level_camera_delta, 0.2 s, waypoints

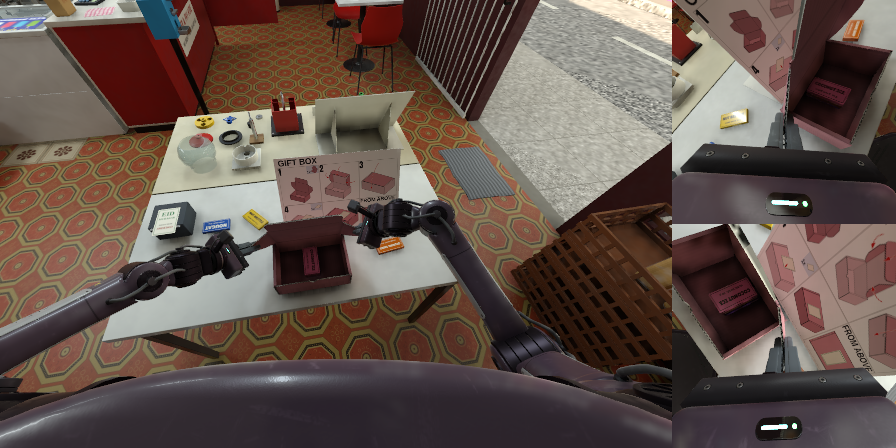R 65 617 405, -35 84 41, 31 -31 90, 2. L -236 629 356, 45 64 62, 59 31 -74, 2. Base. Head 0 55. Camera 795, 0 82 57, 100 0 0

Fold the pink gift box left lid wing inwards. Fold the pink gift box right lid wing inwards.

R497502492499518506498 L506503493502483494498 B500500500 E500500
